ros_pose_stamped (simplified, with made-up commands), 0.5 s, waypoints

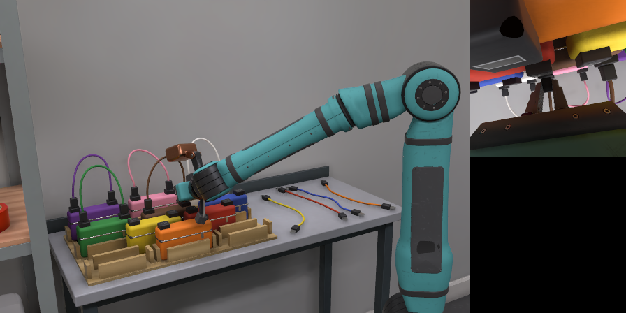R 673 203 126, 84 -30 -45, 34 94 0, 19. Base. Camera -441 1145 645, 67 -69 -27, -72 -69 -3
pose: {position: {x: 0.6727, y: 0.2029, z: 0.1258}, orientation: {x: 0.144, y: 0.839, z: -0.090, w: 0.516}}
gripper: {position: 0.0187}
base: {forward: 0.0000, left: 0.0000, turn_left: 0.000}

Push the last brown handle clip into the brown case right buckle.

pose: {position: {x: 0.6722, y: 0.2032, z: 0.1261}, orientation: {x: 0.144, y: 0.840, z: -0.091, w: 0.516}}
gripper: {position: 0.0297}
base: {forward: -0.0002, left: -0.0001, turn_left: 0.000}
